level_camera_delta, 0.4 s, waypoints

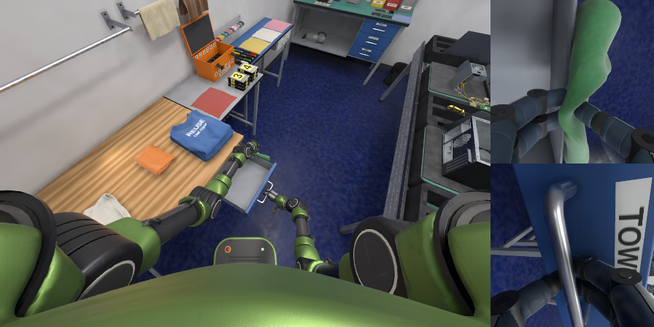R 125 958 343, -71 31 63, -23 -95 21, 0, tips 0 -5 141, 12 -5 142, -12 -3 143. L 62 879 574, 20 94 26, 49 -33 81, 4, tips 0 10 142, 12 -11 144, -12 -10 144. Base. Head 0 60. Camera 1681, 0 87 50, 100 0 0

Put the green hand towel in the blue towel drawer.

R501499499500500500500t500523484i500484489m500483488 L458535430491500505496t500475485i500520490m500520491
